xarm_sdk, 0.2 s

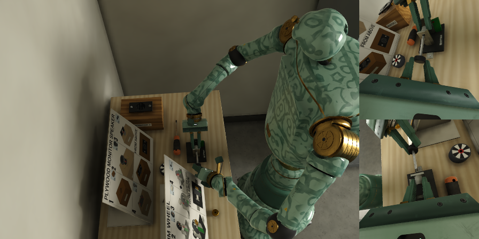R 433 -63 65, 0 64 -76, 100 0 0, 17. L 432 48 61, 45 -71 -54, -76 1 -65, 26. Base. Camera 477 757 1415, 1 -59 -81, -100 4 -5
right.set_servo_cartesian([432.8, -63.3, 65.3, -179.9, -40.1, 90.0])
right.set_gripper_position(129)
left.set_servo_cartesian([431.6, 48.0, 61.4, -130.0, -32.6, -123.1])
left.set_gripper_position(200)
base.move(0.0, 0.0, 0.0)

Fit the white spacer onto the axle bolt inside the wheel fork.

right.set_servo_cartesian([432.8, -63.1, 65.2, -179.8, -40.1, 90.0])
right.set_gripper_position(1)
left.set_servo_cartesian([431.4, 40.4, 61.0, -130.0, -32.6, -123.1])
left.set_gripper_position(0)
base.move(0.2, 0.0, 0.0)
